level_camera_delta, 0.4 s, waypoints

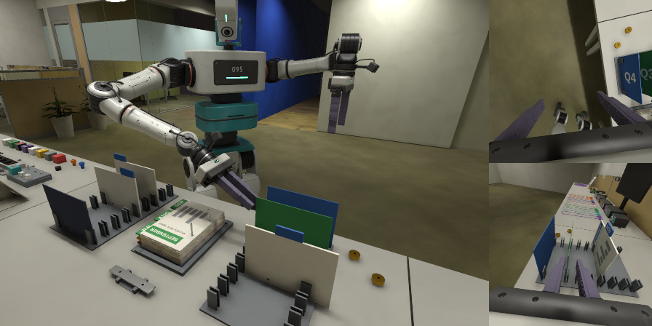R 25 373 627, 75 52 -41, -47 -1 -88, 27. L 326 211 877, 0 100 0, -53 0 -85, 128. Base. Camera 512, 0 38 93, 100 -1 0

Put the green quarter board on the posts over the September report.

R522538488501501500500 L500500500 B500500500
